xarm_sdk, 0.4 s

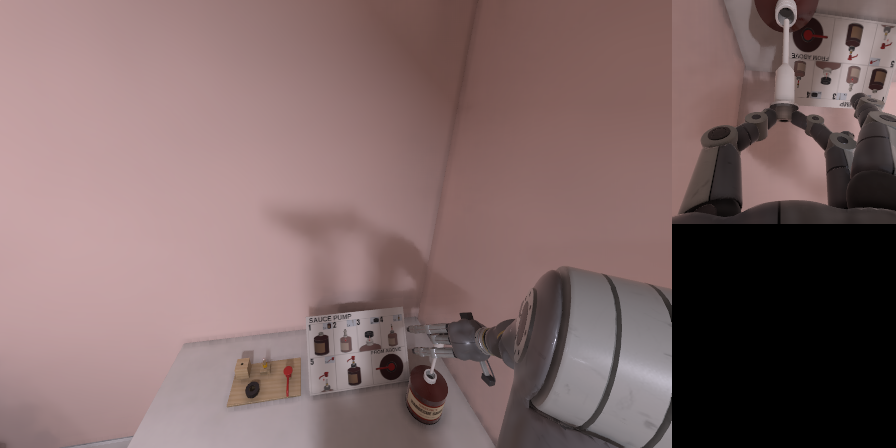R 546 -179 380, 69 16 -70, -21 98 2, 16, tips 0 -21 175, 30 95 176, 0 18 177, -30 97 176. Base. Camera 34 156 979, 92 0 -39, 0 -100 0
arm.set_servo_cartesian([545.8, -179.1, 379.9, 178.7, 45.3, -168.8])
arm.set_gripper_position(88)
arm.move_thumb(0.0, -21.0, 175.0)
arm.move_index(30.3, 95.0, 176.0)
arm.move_middle(0.0, 17.9, 177.0)
arm.move_ring(-30.3, 96.7, 175.9)
base.move(0.0, 0.0, 0.0)

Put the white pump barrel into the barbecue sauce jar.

arm.set_servo_cartesian([549.1, -177.6, 324.3, 179.3, 45.6, -177.3])
arm.set_gripper_position(5)
arm.move_thumb(0.0, -0.3, 166.1)
arm.move_index(30.3, 96.0, 176.2)
arm.move_middle(0.0, -13.0, 162.1)
arm.move_ring(-30.3, 96.4, 176.1)
